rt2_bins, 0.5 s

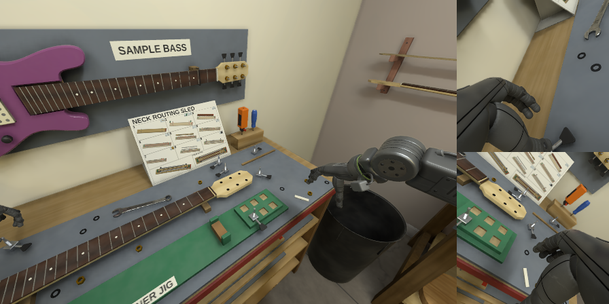R 482 -302 183, 0 0 -100, 92 39 0, 81, tips 13 -10 103, 18 89 104, 3 90 105, -11 90 102, -24 88 86. L 478 587 99, 0 0 -100, -98 20 0, 35, tips 12 -15 105, 20 -64 106, 5 -63 105, -8 -34 56, -18 -33 50. Base. Head -4 34. Camera 141 -6 566, 82 -6 -56, -7 -100 0

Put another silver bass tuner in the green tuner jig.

0 128 128 128 128 128 128 0 128 128 128 128 128 128 128 128 128 128 128 128 128 128 128 127 141 117 128 128 130 143 128 128 128 128 128 128 128 128 128 128 128 128 128 128 128 128 128 128 128 128
